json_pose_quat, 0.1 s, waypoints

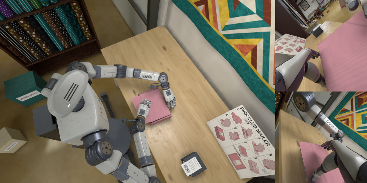R 379 -7 928, 26 33 -91, 57 71 42, 96, tips 15 -16 120, 21 106 124, 4 107 125, -12 107 122, -28 104 102. L 581 -22 855, 1 -17 -98, -2 98 -17, 96, tips 15 13 123, 21 -105 125, 4 -106 125, -12 -107 121, -28 -104 102. Base. Camera 234 -323 2021, 13 38 -92, 92 -38 -2
{"right": {"position": [0.379, -0.007, 0.928], "rotation": [0.072, 0.323, 0.922, 0.202], "gripper": 0.096, "thumb": [0.015, -0.016, 0.120], "index": [0.021, 0.106, 0.124], "middle": [0.004, 0.107, 0.125], "ring": [-0.012, 0.107, 0.122], "little": [-0.028, 0.104, 0.102]}, "left": {"position": [0.581, -0.022, 0.855], "rotation": [0.002, -0.010, 0.996, -0.087], "gripper": 0.096, "thumb": [0.015, 0.013, 0.123], "index": [0.021, -0.105, 0.125], "middle": [0.004, -0.106, 0.125], "ring": [-0.012, -0.107, 0.121], "little": [-0.028, -0.104, 0.102]}, "base": [0.000, 0.000, 0.000]}

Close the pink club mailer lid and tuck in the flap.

{"right": {"position": [0.378, -0.009, 0.922], "rotation": [0.081, 0.351, 0.910, 0.208], "thumb": [0.015, -0.017, 0.120], "little": [-0.028, 0.104, 0.103]}, "left": {"thumb": [0.015, 0.012, 0.124], "index": [0.021, -0.106, 0.124], "middle": [0.004, -0.107, 0.126]}}
